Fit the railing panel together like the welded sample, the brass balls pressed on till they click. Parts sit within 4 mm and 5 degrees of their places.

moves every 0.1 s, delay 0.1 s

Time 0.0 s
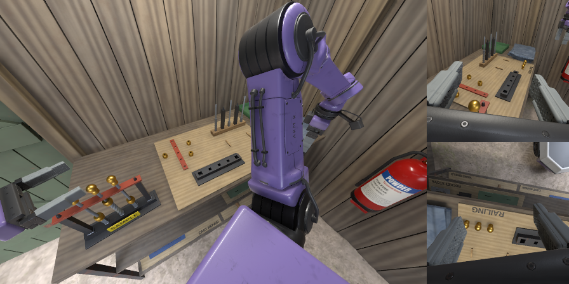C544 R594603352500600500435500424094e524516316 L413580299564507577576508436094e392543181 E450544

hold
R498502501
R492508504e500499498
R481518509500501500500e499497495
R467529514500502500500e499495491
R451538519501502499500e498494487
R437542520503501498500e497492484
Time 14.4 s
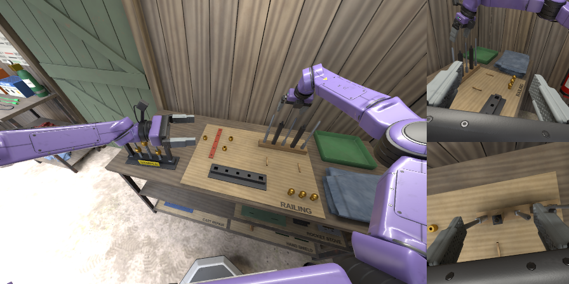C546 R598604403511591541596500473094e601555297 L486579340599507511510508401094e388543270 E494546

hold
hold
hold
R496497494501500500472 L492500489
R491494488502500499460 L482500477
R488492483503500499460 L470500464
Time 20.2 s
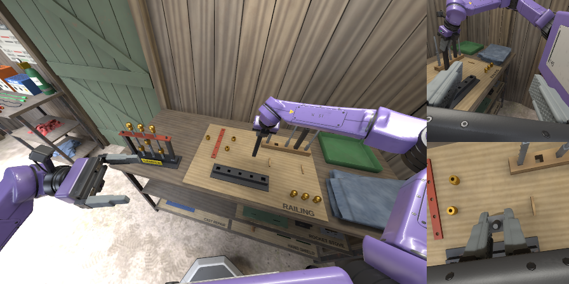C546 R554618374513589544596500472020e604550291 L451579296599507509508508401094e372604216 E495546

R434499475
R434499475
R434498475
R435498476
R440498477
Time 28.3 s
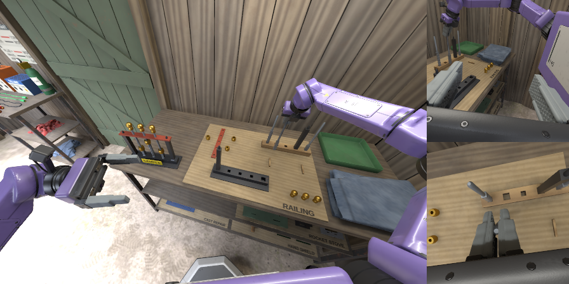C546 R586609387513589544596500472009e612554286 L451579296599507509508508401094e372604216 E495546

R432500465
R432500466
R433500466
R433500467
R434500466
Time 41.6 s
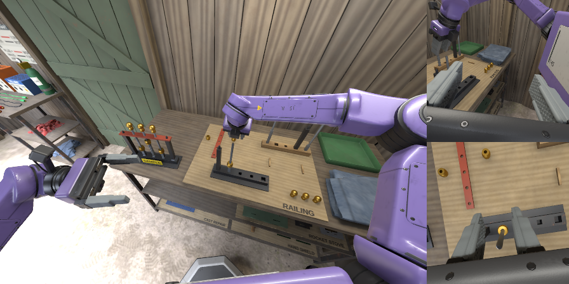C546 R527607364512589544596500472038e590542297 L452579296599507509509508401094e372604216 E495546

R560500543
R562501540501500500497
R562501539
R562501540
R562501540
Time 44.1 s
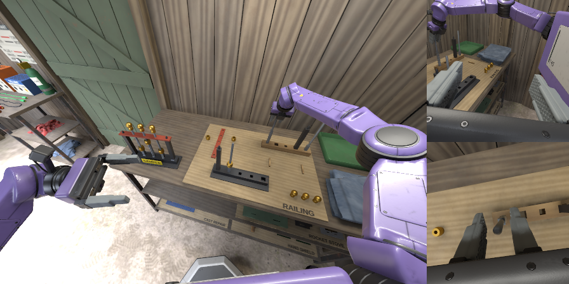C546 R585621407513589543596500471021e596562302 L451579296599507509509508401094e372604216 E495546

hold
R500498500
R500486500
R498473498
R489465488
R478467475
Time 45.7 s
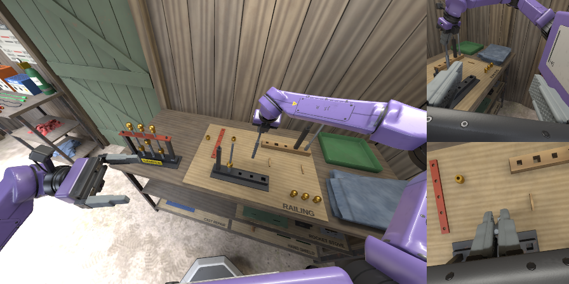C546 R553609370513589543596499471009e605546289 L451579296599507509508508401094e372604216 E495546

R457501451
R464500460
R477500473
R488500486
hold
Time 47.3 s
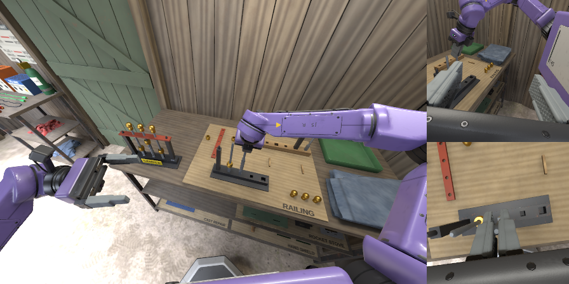C546 R535615351512590542596500472009e601544291 L451579296599507509509508401094e372604216 E495546

R500509500
hold
hold
hold
R500501499500500500513
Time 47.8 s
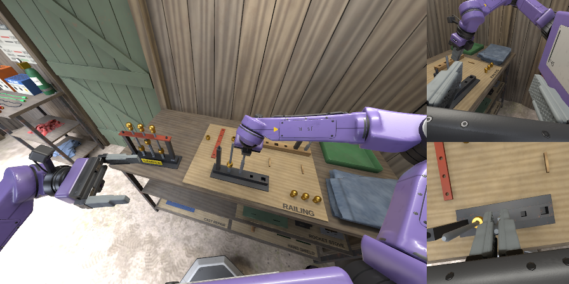C546 R535619351512590542596500472009e601545292 L451579296599507509508508401094e372604216 E495546

hold
hold
R500500500
R501492502
R501478505
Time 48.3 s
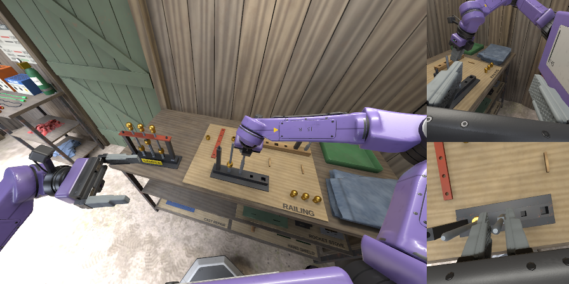C546 R535619351512590542596500472022e601545292 L451579296599507509509508401094e372604216 E495546

R507471516
R516473532
R530482541500500500503
R545490542
R557496535
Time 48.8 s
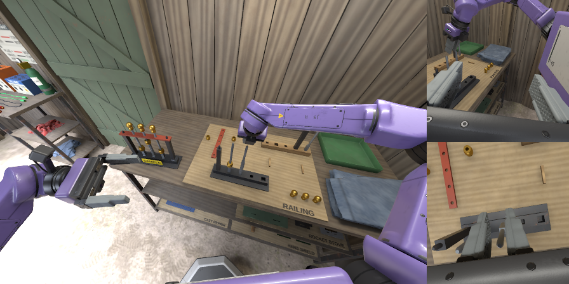C546 R539610359512590542596500472025e602544291 L452579296599507509509508401094e372604216 E495546

R565497527
R569498521501500500500
R569498519
R569498518501500499503
R569499518
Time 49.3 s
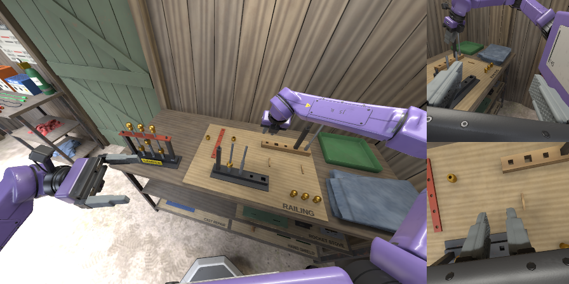C546 R565609371512590542596500472025e612549284 L451579296599507509509508401094e372604216 E495546

R570499518
R570498518
R570498517
R570498517
R569499517501500500504
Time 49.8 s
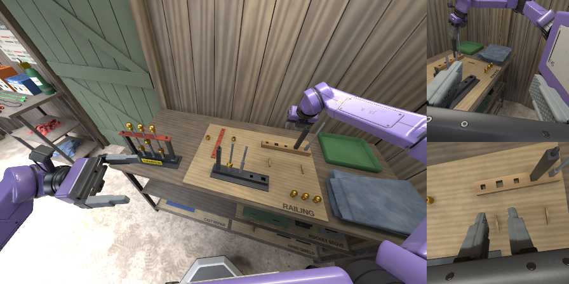C546 R593608378512590542596500473028e619555277 L451579296599507509509508401094e372604216 E495546

R570499518
R570498518501500500503
R570498517
R564498516
R556498514
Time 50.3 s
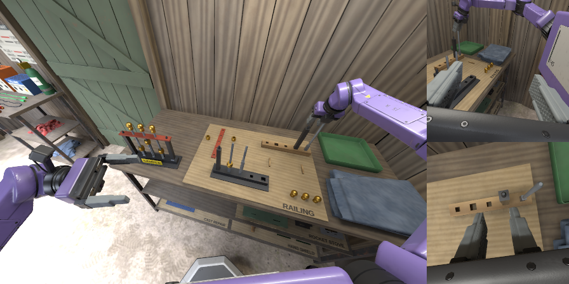C546 R621608385511590543596501473033e620558277 L451579296599507509509508401094e372604216 E495546

R540498511
R523499506
hold
hold
hold
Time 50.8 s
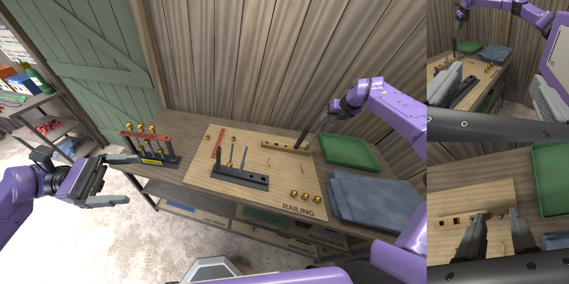C546 R637607389512590543596501473033e618559282 L451579296599507509509508401094e372604216 E495546

hold
R501515504500501499500
R502530507
R503539508
R503537507
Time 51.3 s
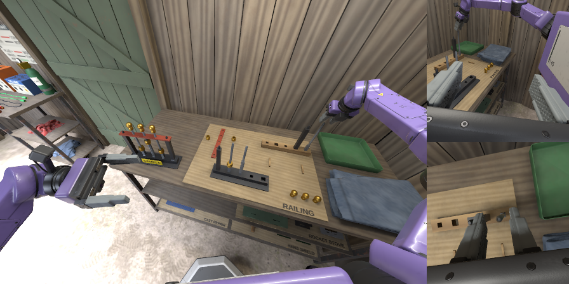C546 R638611390513589543596500472033e617561283 L451579296599507509509508401094e372604216 E495546

R502525505
R501513502
hold
R499500500500500500467
hold
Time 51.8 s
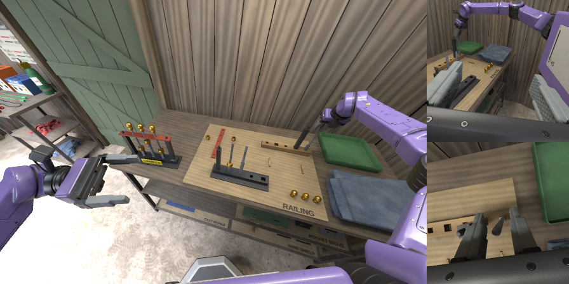C546 R638621391513589543596500472033e616564285 L451579296599507509509508401094e372604216 E495546

R500500500
hold
R500498500
R500486500
R498473499
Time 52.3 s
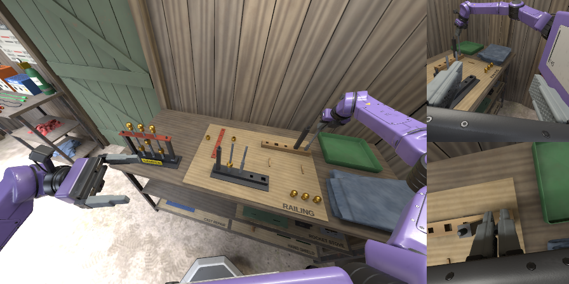C546 R638621391513589543596500472009e616564285 L451579296599507509508508401094e372604216 E495546

R485466493
R470468484
R453477475
R442485470
R437494467
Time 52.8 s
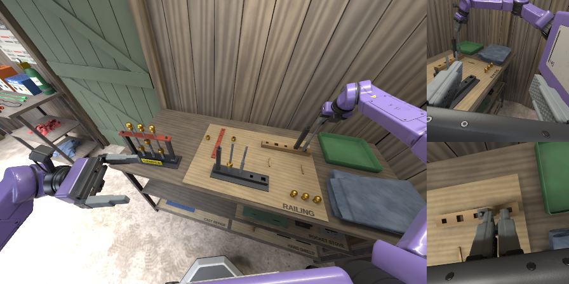C546 R629610387514589543596499472009e619559280 L451579296599507509508508401094e372604216 E495546

R434498467
R433500466
R433500466
R433500466
R433500466
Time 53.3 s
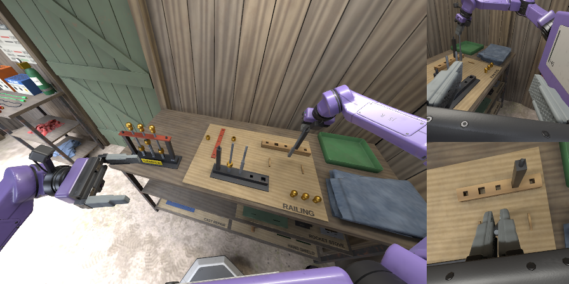C546 R602609373513589543596499472009e624558271 L451579296599507509508508401094e372604216 E495546

R433500466
R434501466
R434500466
R434501465
R434500466
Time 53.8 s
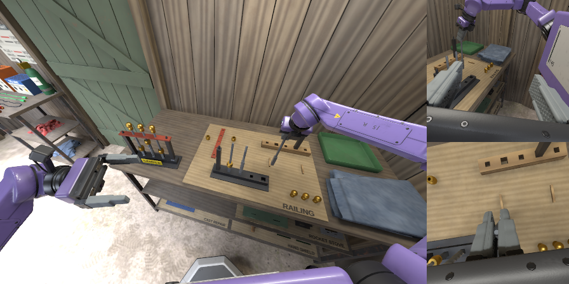C546 R575609360513589543596500472009e622555272 L451579296599507509508508401094e372604216 E495546

R435501466
R442500470
R452501475
R469501484
R484501491
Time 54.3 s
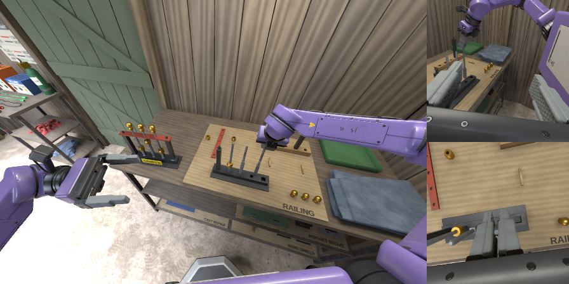C546 R552609348513589543596499472009e615547278 L452579296599507509508508401094e372604216 E495546

hold
hold
R499499499
hold
R499501500
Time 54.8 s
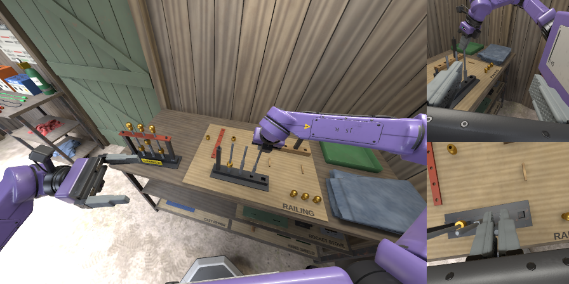C546 R549610347513589543596500472009e613546280 L451579296599507509509508401094e372604216 E495546

R499505500499500500500
R499509500
R499511499499500501500
R500513499
R500515499
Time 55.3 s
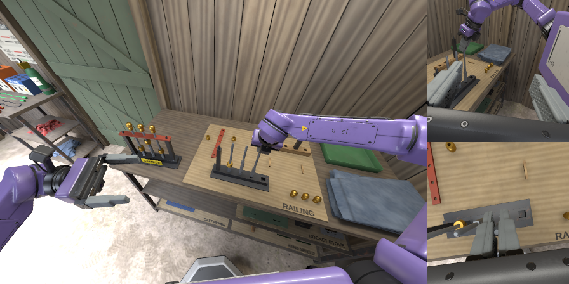C546 R549612347513590542596500472009e612546281 L451579296599507509509508401094e372604216 E495546

R500516499
R500515500
R500511500
hold
hold
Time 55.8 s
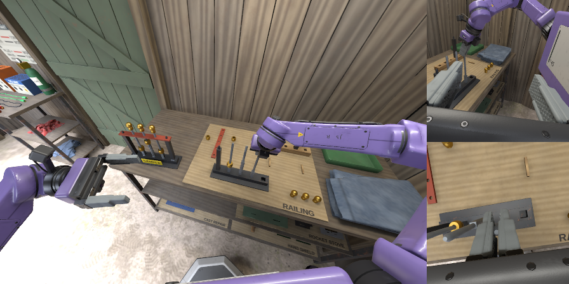C546 R549618347512590542596500472009e612548282 L451579296599507509509508401094e372604216 E495546

hold
hold
R500500500500500500513
hold
hold
hold
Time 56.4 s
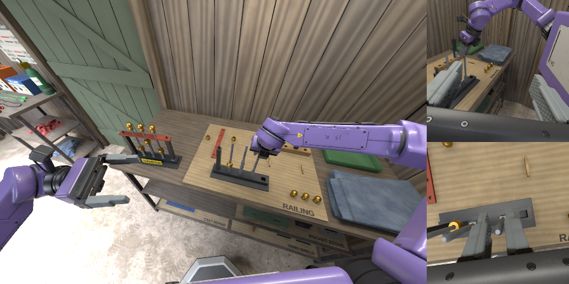C546 R549619347512590542596500472022e612549283 L451579296599507509508508401094e372604216 E495546

R500493501
R501479504
R506471516500500500503
R515474532
R527483544500500500503
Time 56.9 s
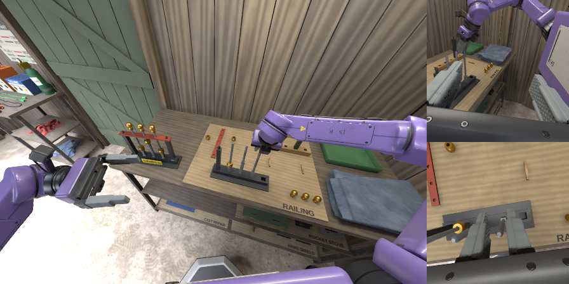C546 R550613350512590542596500472025e612547282 L451579296599507509508508401094e372604216 E495546

R541494547
R553500543
R561503537
R565504532501500500505
R566505529
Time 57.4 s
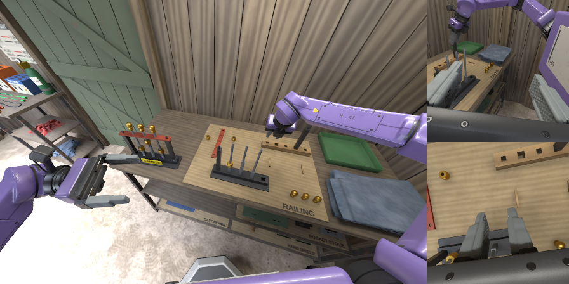C546 R568610367512590541596500472033e615550281 L451579296599507509509508401094e372604216 E495546

R566506528
R566506529
R566505529501500499505
R566505528
R566505528
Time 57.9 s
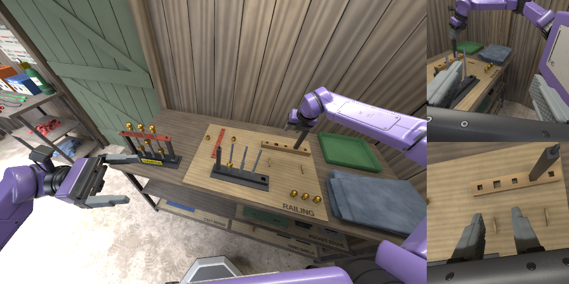C546 R595613379512590542596500472038e619556278 L451579296599507509509508401094e372604216 E495546

R566504528
R561504527501501500504
R553504523
R538502517
R522501510
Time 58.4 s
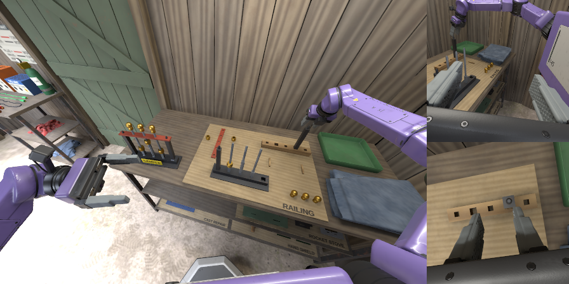C546 R620615389512590542596500472042e618559282 L451579296599507509509508401094e372604216 E495546

hold
hold
R500499500500500499500
hold
R500502500
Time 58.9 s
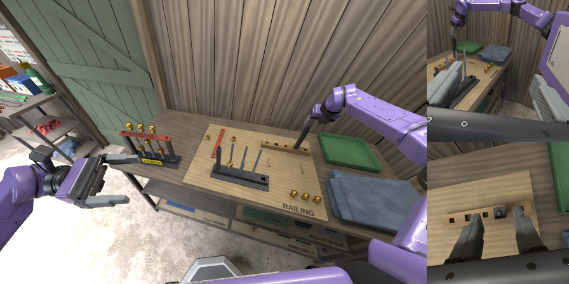C546 R624615391513590543596500472042e617560284 L451579296599507509509508401094e372604216 E495546

R501510502
R502520504
R502529505
R502533506
R502531506
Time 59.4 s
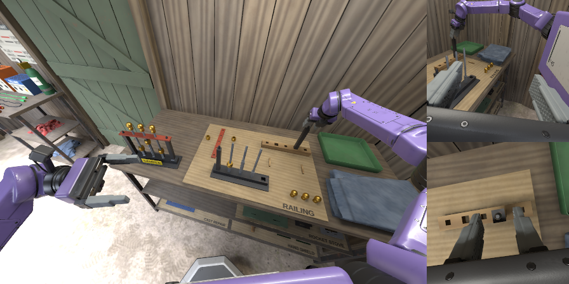C546 R624621392513590542596500472042e616562285 L451579296599507509509508401094e372604216 E495546

R502525505
R501516503
R500508501
hold
R500501500500500500460
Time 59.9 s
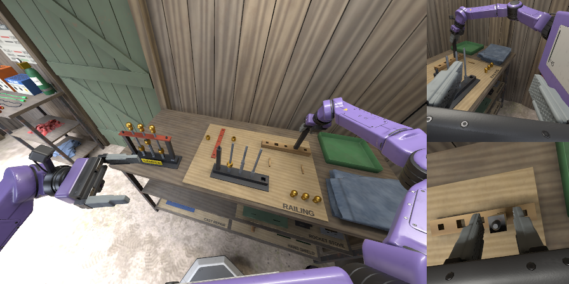C546 R625629394513590543596500472042e615565288 L451579296599507509509508401094e372604216 E495546

R500500500500500500460
R500500500500500500463
hold
R500498500
R500487500
R498475498
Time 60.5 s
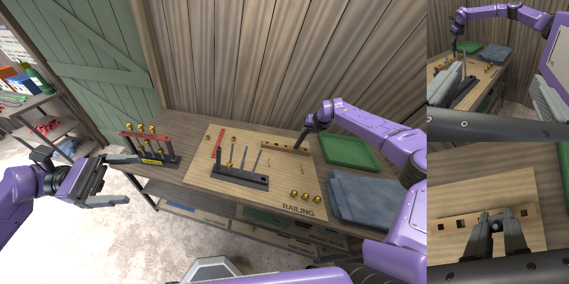C546 R625629394513590542596500472020e615565288 L451579296599507509508508401094e372604216 E495546

R489465491
R478463481
R464472469
R453481460
R449491456
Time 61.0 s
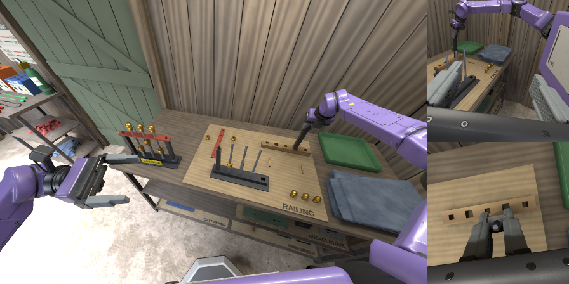C546 R617619387513590542596499471020e617560282 L451579296599507509508508401094e371604216 E495546

R447496455
R446498455
R446499454e512507480
R446499454
R446499453500499500500
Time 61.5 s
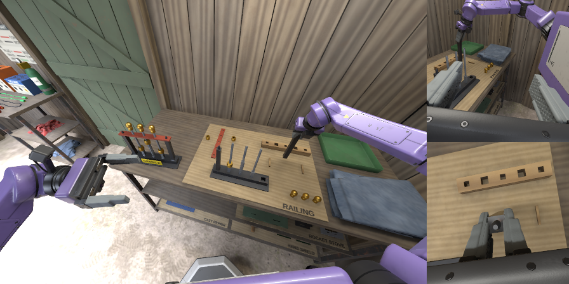C546 R596618370513590542596499471020e624560271 L451579296599507509508508401094e371604216 E495546

R446498454
R446499454
R446499454
R448499455
R454499460
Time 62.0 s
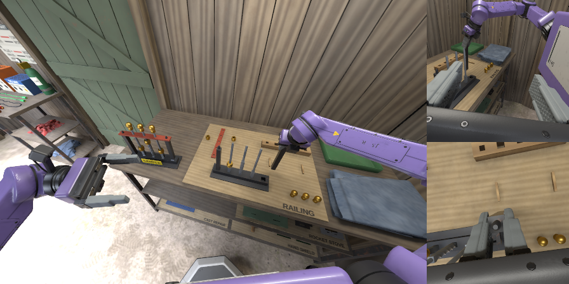C546 R575618352513590542596499472020e626561268 L451579296599507509508508401094e371604216 E495546

R462499467
R475499478
hold
hold
hold
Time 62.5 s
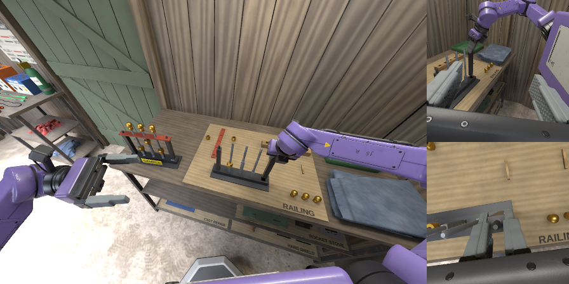C546 R563618341513590542596499472020e624557270 L451579296599507509508508401094e372604216 E495546

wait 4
R499497499
hold
hold
R499502498499501501500
R499506498498501501500
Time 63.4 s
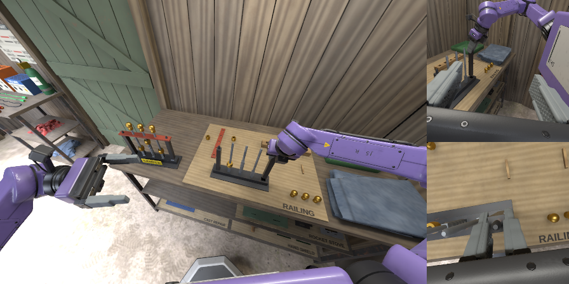C546 R563618341513590542596499472020e624557270 L451579296599507509509508401094e372604216 E495546

R499510498
R500511499
R500513499
R500514499
R500514499
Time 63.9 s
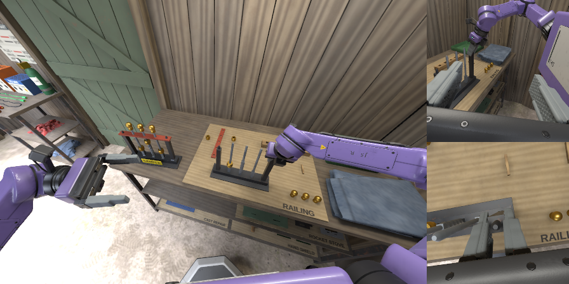C546 R562623341512591540596500471020e623558271 L451579296599507509509508401094e372604216 E495546

R500512499
R500508499
R499503499
hold
hold
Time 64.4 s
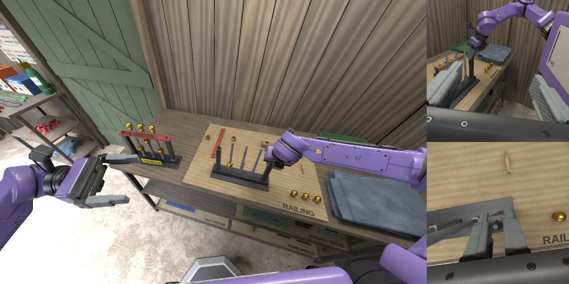C546 R562627341512591540596500472020e623559272 L451579296599507509509508401094e372604216 E495546

R500500500499500501512
hold
R500500499
R500500499500500500500
R500498499
R501486499500498500500
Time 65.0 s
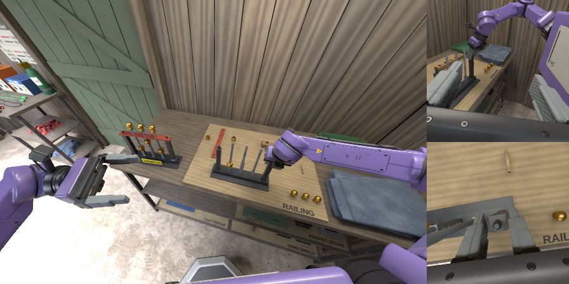C546 R562627341512591540596500472032e623559272 L451579296599507509508508401094e372604216 E495546

R502472498500495500500
R505456494500490500500
R510446489501485500500
R516442483501481500500
R520445478501479500500
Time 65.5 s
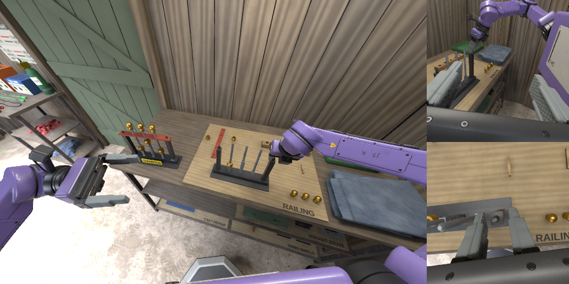C546 R564615339508591541598500480032e626560266 L451579296599507509508508401094e372604216 E495546

R520454478500480500500
R517465481500483500500
R511479487500489500500
R506490493499494499500
hold
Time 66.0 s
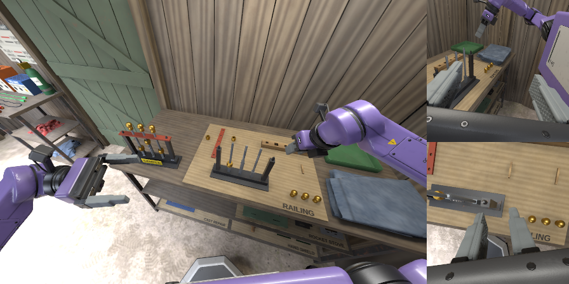C546 R571597332497590543600501506032e632572254 L451579296599507509508508401094e372604216 E495546

hold
R500500500500500500500
hold
hold
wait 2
B500500497
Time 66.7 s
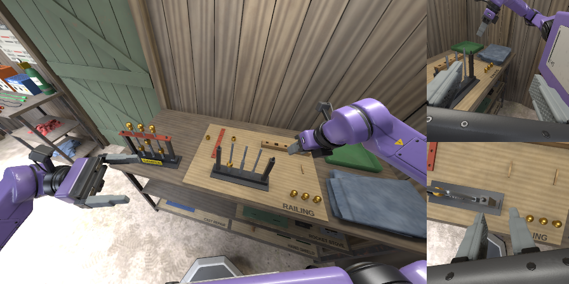C546 R571597331497590542600500508032e632573254 L451579296599507509508508401094e372604216 E495546

B500500490
B500500478
R501500500 L501500500 B500500465
R502500500 B500500454
B500500446
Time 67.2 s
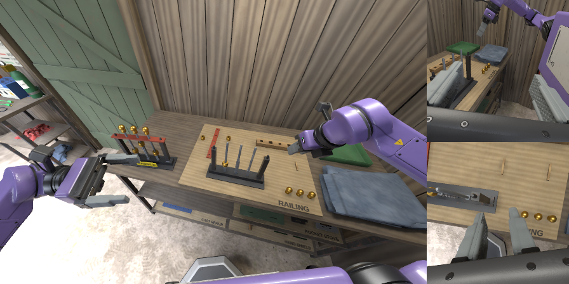C546 R572597331497590542600500508032e632573254 L452579296599507509509508401094e372604216 E495546

R502500499 B500500438
L501500500 B500500431
B500500426
B500500423
B500500421
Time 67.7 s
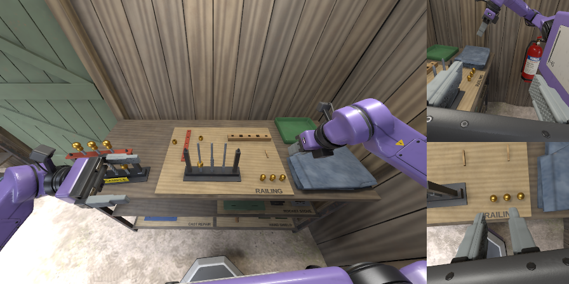C546 R572597331497591542600500508032e632574253 L452579296599507509508508401094e372604216 E495546

B500500421
B500500423
B500500428
B500500433
B500500440
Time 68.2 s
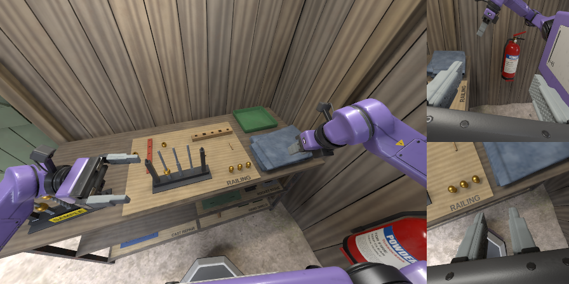C546 R572597331497590542600500508032e632574253 L452579296599507509508508401094e372604216 E495546

B500500449
B500500459
R499499500 B500500470
B500500481
R498500501 B500500492
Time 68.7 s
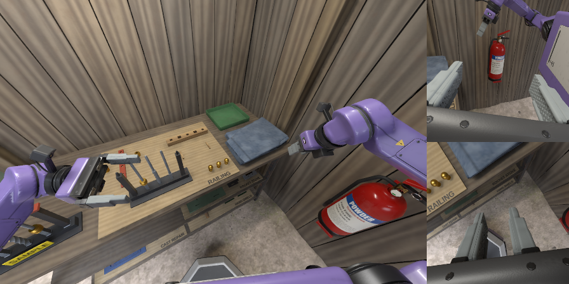C546 R572597331496590542600500508032e632574253 L452579296599507509508508401094e371604216 E495546

R498500501 L498500500
hold
hold
hold
hold
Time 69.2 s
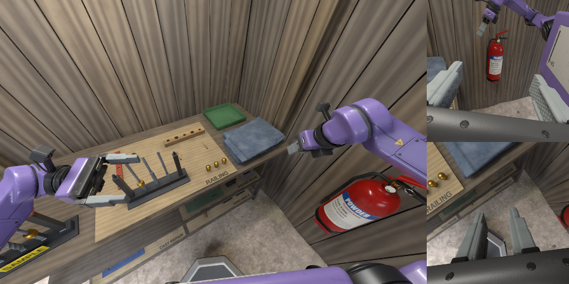C546 R572597331497590542600500508032e632573254 L451579296599507509509508401094e372604216 E495546

L500499501
L499497504500499498500
L496492510499497495500e498496501
L493486519498494491500e496492502
L487481530497490487500e495488504
L481477543496485483500e493483505
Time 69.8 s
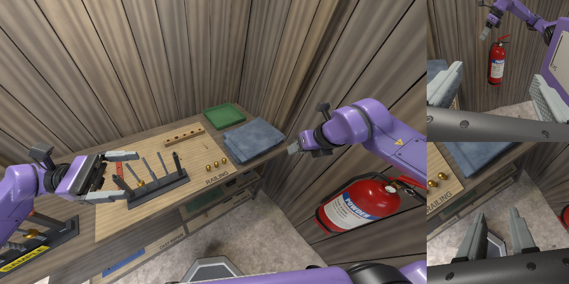C546 R571597331497590542600500508032e632573254 L451577299599503512511507401094e371603217 E495546

L472476555495480480500e493481507
L462478569494474479500e492478510
L449484581492468480500e492476512
L436495591489462483500e492474514
L423509597485457487500e493473518
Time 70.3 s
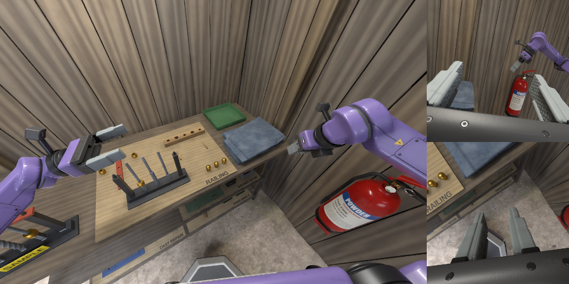C546 R571597331497590542600500508032e632573254 L439568321590479539539493408094e368595220 E495546

L412526598481453491500e493469520
L402544593476451496500
L396561582471451502500
L393575566466453506500
L395583546461456510500
